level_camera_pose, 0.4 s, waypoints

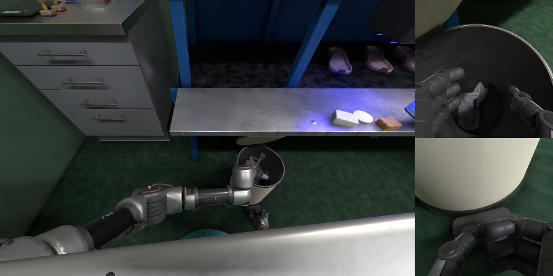R 297 1030 218, 5 67 75, 100 0 -6, 0, tips 0 1 144, 23 11 108, 0 12 108, -23 11 108. L 264 705 352, 56 67 49, 66 0 -75, 62, tips 0 39 145, 23 -35 147, 0 -41 147, -23 -40 147. Base. Head -6 53. Camera 1062, 0 79 61, 100 0 0
R574758304505567575600500494000t500500500i500500500m500500500r500500500 L566676338556567549566500425062t500500500i500500500m500500500r500500500 B500500500 E500500

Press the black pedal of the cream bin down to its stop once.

R575760304505568573600500494002t500491505 L566663337558564551566500425070t500506499i500492499m500498500r500497500
